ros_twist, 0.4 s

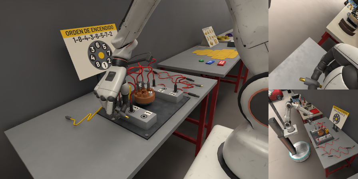R 500 13 967, -2 -9 -100, -13 99 -9, 1, tips 25 50 153, 26 80 156, 9 64 89, -14 61 79, -31 59 72. Base. Camera 97 366 1328, 61 -67 -43, -76 -64 -7

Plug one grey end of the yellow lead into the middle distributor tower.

twist: {linear: {x: -0.093, y: -0.201, z: 0.104}, angular: {x: 0.01, y: -0.83, z: -0.17}}
gripper: {position: 0.000}
thumb: {thumb_x: 0.000, thumb_y: 0.000, thumb_z: 0.000}
index: {index_x: 0.000, index_y: 0.000, index_z: 0.000}
middle: {middle_x: 0.000, middle_y: 0.000, middle_z: 0.000}
ring: {ring_x: 0.000, ring_y: 0.000, ring_z: 0.000}
little: {little_x: 0.000, little_y: 0.000, little_z: 0.000}
cmd_vel: {linear: {x: 0.000, y: 0.000}, angular: {z: 0.000}}
